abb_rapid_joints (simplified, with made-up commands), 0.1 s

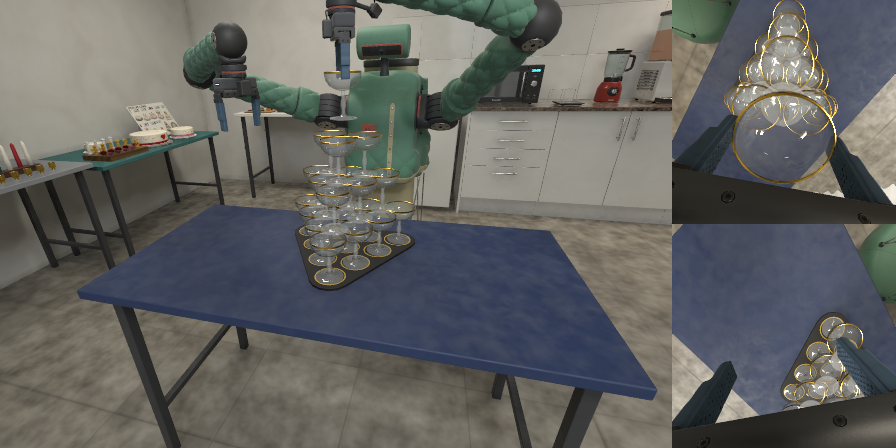R joints 122 54 -104 106 -69 97 -17, 719 -300 1085, 0 0 -100, -93 38 0, 102. L joints 121 26 -91 92 -61 101 1, 720 1 1207, 0 0 -100, 93 38 0, 90. Torso joints 496. Base. Camera 1589 241 1220, -87 -27 -42, -28 96 -3
T_ROB_R: MoveAbsJ [122.5,54.0,-103.9,105.8,-69.2,96.8,-17.2], v10, fine, tool0;
T_ROB_R: g_MoveTo 102.1;
T_ROB_L: MoveAbsJ [121.4,25.8,-91.0,91.9,-61.5,101.0,1.0], v10, fine, tool0;
T_ROB_L: g_MoveTo 90.4;
Set_torso [496.3];
Set_base [0.0,0.0,0.0];

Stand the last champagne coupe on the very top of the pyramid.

T_ROB_L: MoveAbsJ [121.0,25.9,-91.2,92.4,-61.8,100.7,1.1], v20, fine, tool0;
T_ROB_L: g_MoveTo 86.5;
